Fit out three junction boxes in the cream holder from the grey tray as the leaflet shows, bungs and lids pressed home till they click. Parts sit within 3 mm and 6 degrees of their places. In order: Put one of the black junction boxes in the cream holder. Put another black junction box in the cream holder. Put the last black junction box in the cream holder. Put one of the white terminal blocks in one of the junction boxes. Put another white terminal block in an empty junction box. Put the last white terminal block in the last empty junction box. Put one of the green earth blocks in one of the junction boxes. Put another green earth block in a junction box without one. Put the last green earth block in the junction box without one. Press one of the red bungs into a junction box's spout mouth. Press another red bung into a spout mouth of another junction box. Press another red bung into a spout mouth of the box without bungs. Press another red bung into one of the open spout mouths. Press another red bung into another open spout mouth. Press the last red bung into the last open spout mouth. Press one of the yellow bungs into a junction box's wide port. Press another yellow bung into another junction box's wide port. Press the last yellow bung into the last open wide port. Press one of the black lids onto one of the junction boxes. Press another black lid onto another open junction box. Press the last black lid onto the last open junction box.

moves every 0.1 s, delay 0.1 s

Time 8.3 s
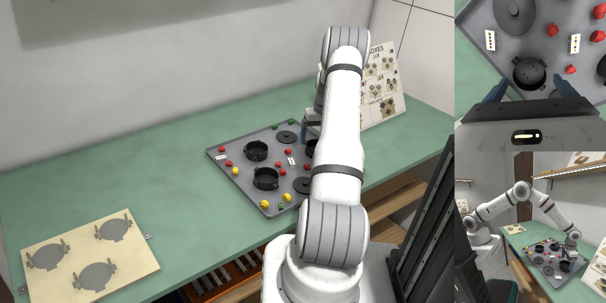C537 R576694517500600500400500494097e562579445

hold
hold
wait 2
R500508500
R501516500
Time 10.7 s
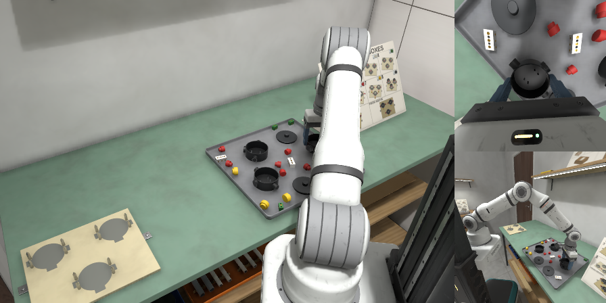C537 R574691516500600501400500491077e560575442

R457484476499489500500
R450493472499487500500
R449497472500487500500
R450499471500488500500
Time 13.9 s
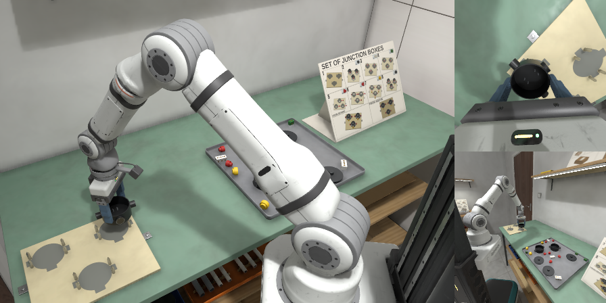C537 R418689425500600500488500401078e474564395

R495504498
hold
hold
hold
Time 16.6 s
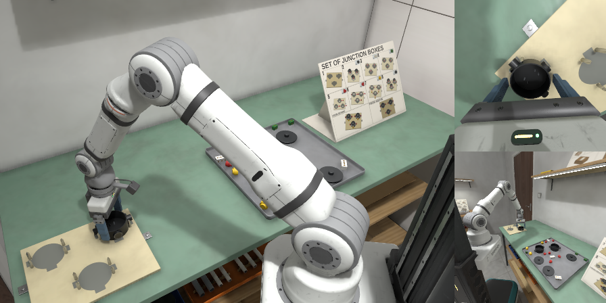C537 R417699425500600500491500400095e471569397

R509469507500503500500
R519471515500506500503
R530479526500509500500
R539488533500511500500
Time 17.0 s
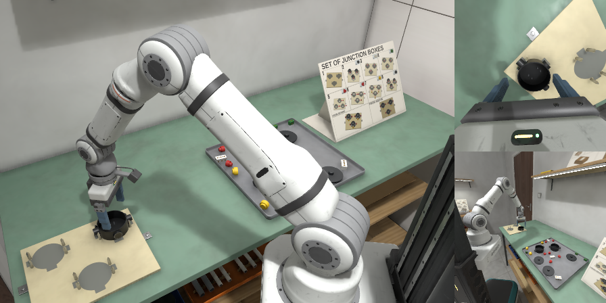C537 R422687429500600500486500401095e479561398

R544495536500512500500
R545498537500512500500
R545499537500511500500
R545500537500511500500
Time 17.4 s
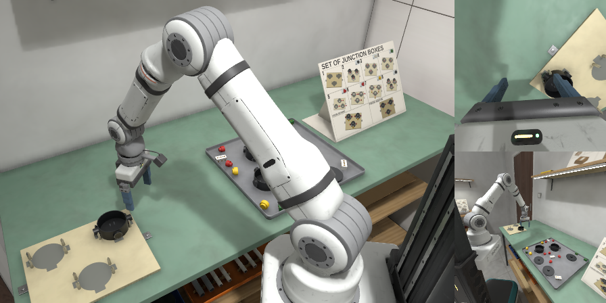C537 R439685444499600500469500405098e489557406

R545500537500512500500
R545500537500512499500
R545499537500512499500
R545500537500512499500
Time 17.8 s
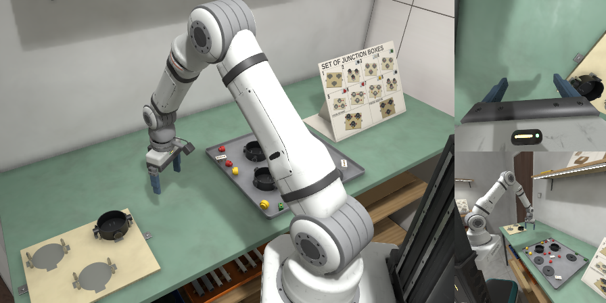C537 R457685459500600500454500411098e498556414

R545500537500512500500
R545500537501511500500
R545500537501511500500
R545500537500512499500
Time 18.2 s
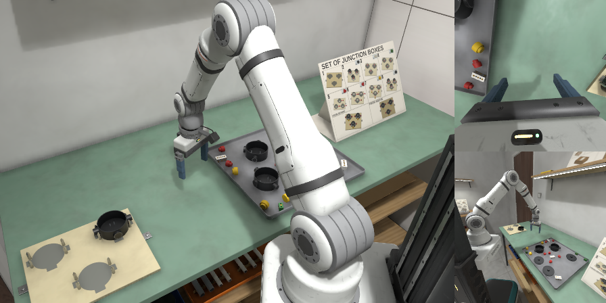C537 R473685472499600500442499419098e506557420

R545500537500512499500
R545500537500512500500
R545499536500512500500
R545500537500512500500
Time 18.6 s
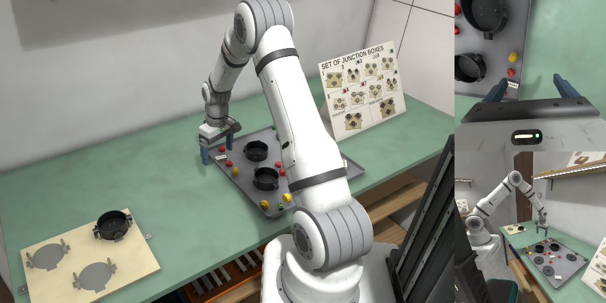C537 R493685489499600499428499431098e518561430

R545500537501511499500
R545501536501511499500
R543504535501511499500
R539510533500511500500
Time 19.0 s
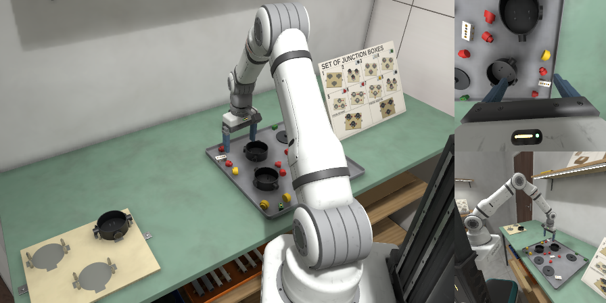C537 R511686504500600500418500443098e528567437

R530518525500510500500
R519522515500508500500
R509516506
R502506502
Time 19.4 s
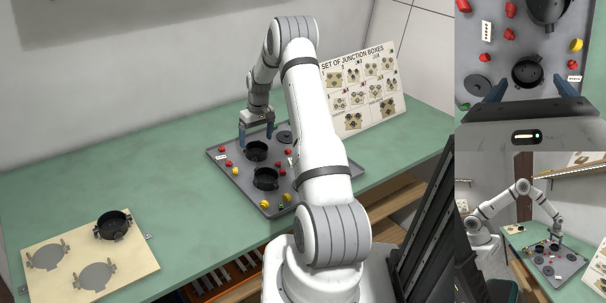C537 R522693513500600499411499454098e532575443

hold
hold
hold
R500500500
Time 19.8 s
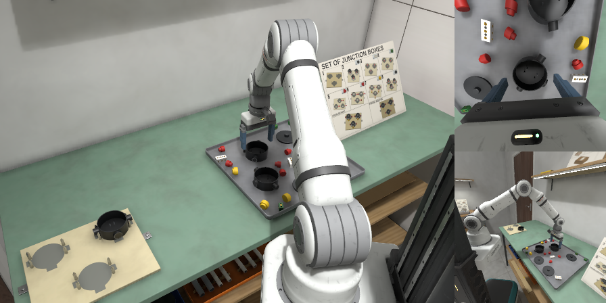C537 R522693513500600500411500454098e532575443

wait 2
R500508500
R501516500
R501519500
R500515500
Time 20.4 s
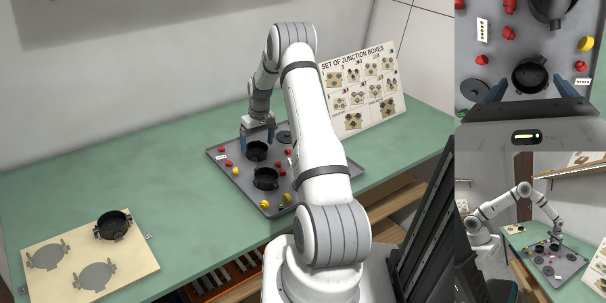C537 R522698513500600500411500454098e532578445

R500508499
R500503500
hold
R500500500500501500477
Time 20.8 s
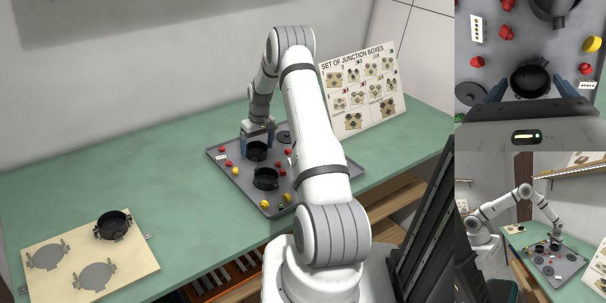C537 R522701513500600500411500454098e532579446

hold
hold
hold
hold
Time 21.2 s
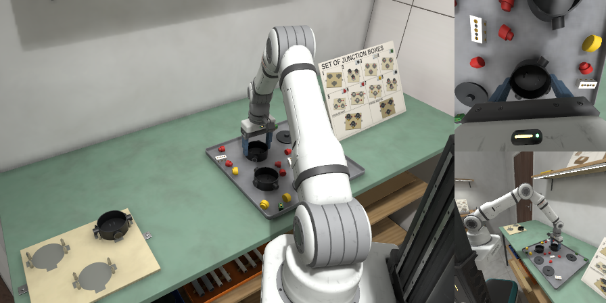C537 R522701513500600500411500455079e532579446

hold
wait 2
R500488500
R498476499500499500500
R492466494501494500500
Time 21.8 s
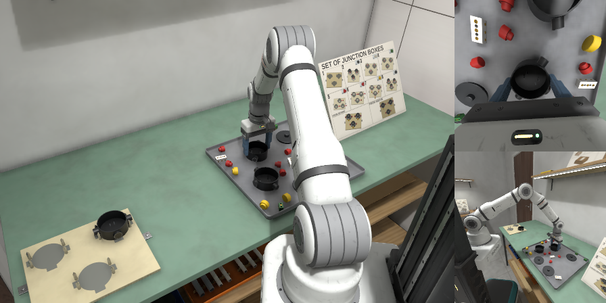C537 R522698514500600500411500455078e532576444

R484467487500489500500
R471474478500485500500
R462485471499482500500
R456494466499480500500
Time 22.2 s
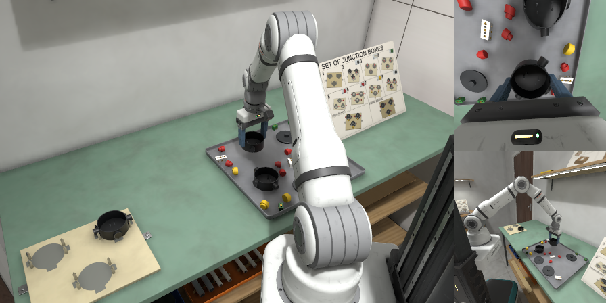C537 R514686507500600501419500441078e527566437

R455498466500480500500
R455499466500480500500
R455499466500480500500
R455500466499480500500
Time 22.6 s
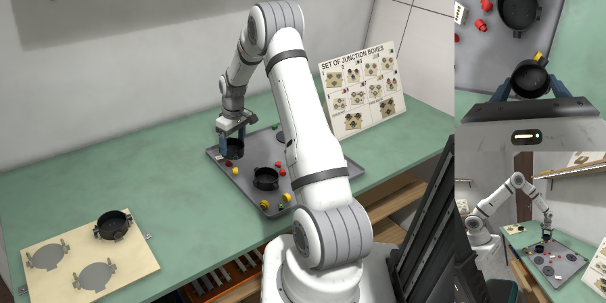C537 R496685493500600501439501421078e517561430

R455500466499480500500
R455500466500480500500
R455500465500480501500
R456499465500480501500
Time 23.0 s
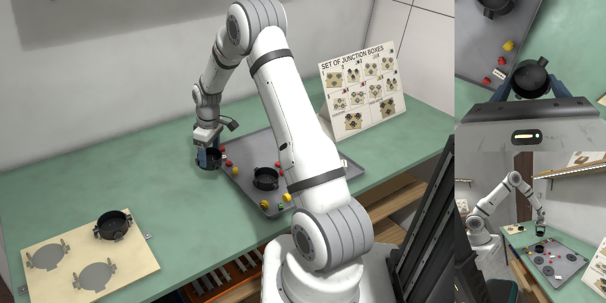C537 R478685479501600500464501407078e507558422

R456499466500480500500
R455499466500480500500
R455500466499480500500
R455500466499480500500
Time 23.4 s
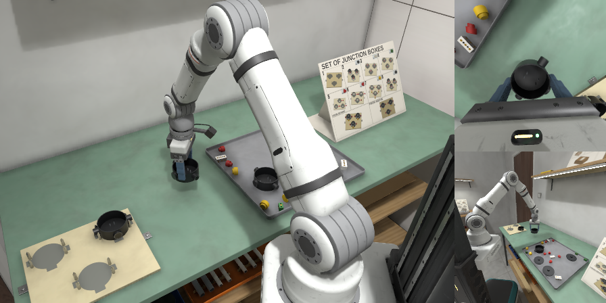C537 R460685465500600501491501400078e498558415

R456500466499480500500
R455500465500480501500
R455499465500480501500
R455499466500480501500
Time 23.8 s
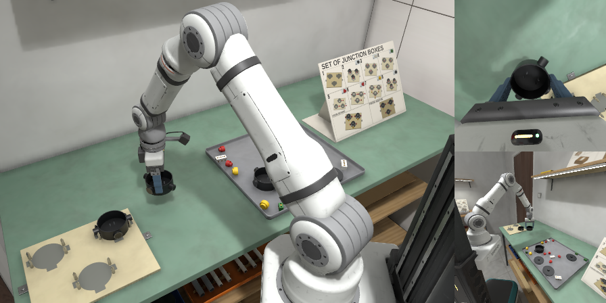C537 R442685451500600500520500402078e488559407

R456500466500480500500
R456500466500480500500
R455500465500480500500
R455499466499480500500
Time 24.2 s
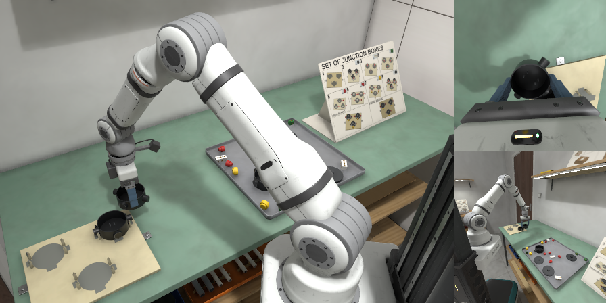C537 R424685436500600501547500412078e479562399

R456500466499480500500
R456500466500480501500
R456500465500480501500
R455499465500480501500
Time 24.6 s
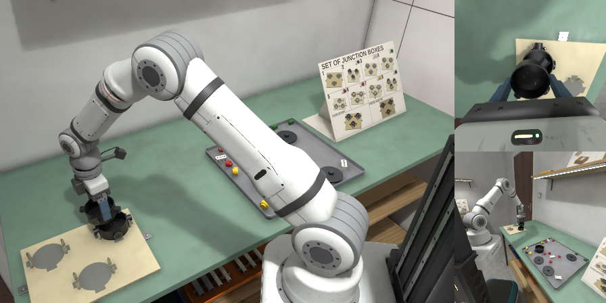C537 R406685422500600500570500428078e470567392

R456500466500480500500
R456502466500480500500
R458505467500481500500
R465510473499483501500
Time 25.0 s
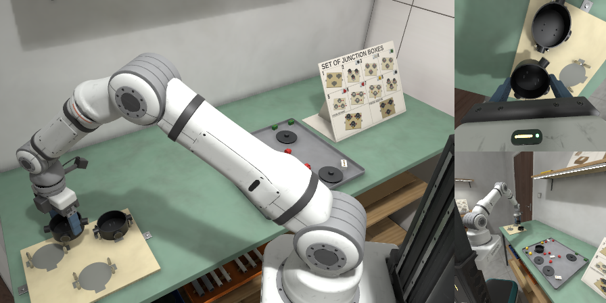C537 R388686408501600500587500451078e460576384

R475514481499486501500
R487511490
hold
hold
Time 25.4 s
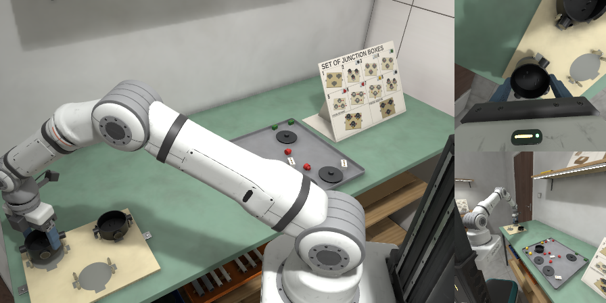C537 R379690401500600500594500465078e456583382

R501499501500500500500
hold
hold
hold
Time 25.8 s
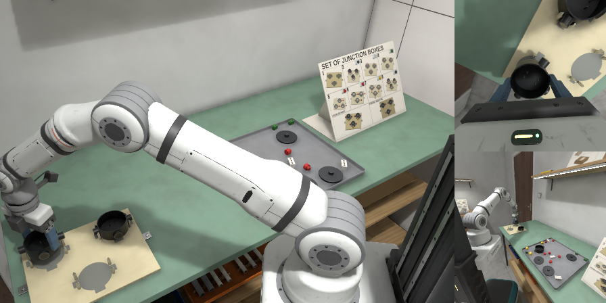C537 R379690401500600500594500465078e456583382

R501506500500496500500
R500513500500493500500
R500517500500494500500
R500515500
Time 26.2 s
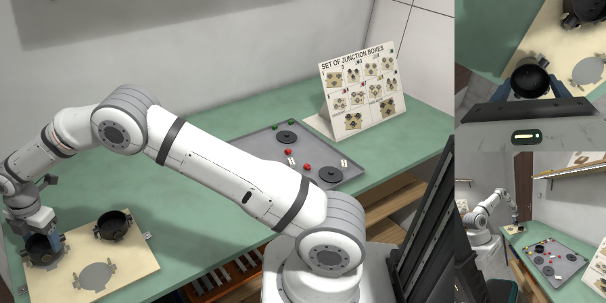C537 R379695401500600500596500471078e455585382

R500513500
R500511500
R500506500
hold
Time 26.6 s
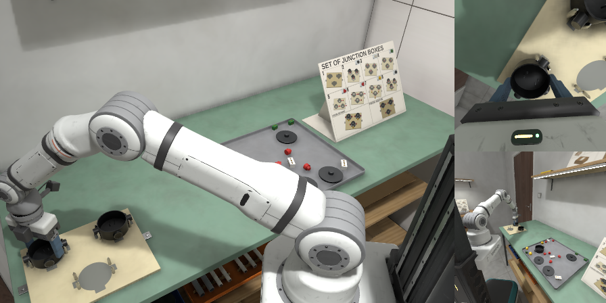C537 R379699401500600500596500472078e454588383

hold
hold
R500500500500500500517
hold
hold
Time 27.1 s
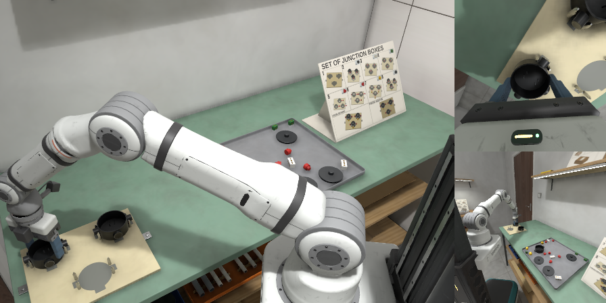C537 R379699401500600500596500472085e454588383

hold
hold
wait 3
R501488500
R502476501500501500500
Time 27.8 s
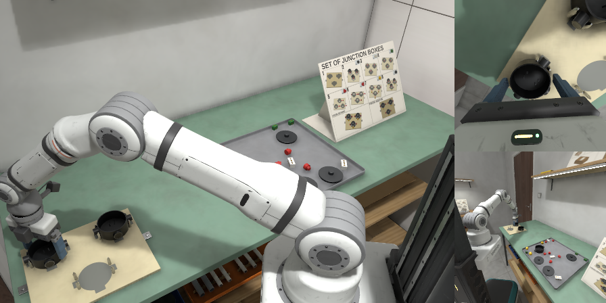C537 R379699401500600500596500472095e454587383

R511468506500504500500
R523470512500508500500
R537478519500512500500
R547487523500515500500
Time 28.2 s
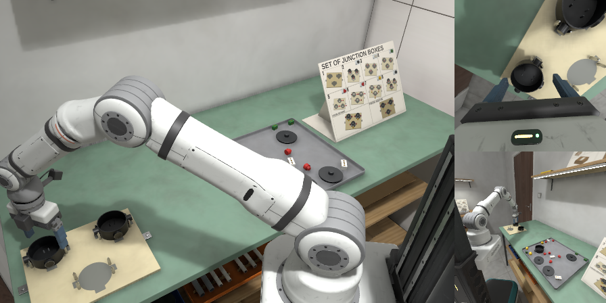C537 R385687405500600500593500464095e461575384

R553495526500516500500
R554498526500516500500
R554500526500516499500
R554500526500516499500
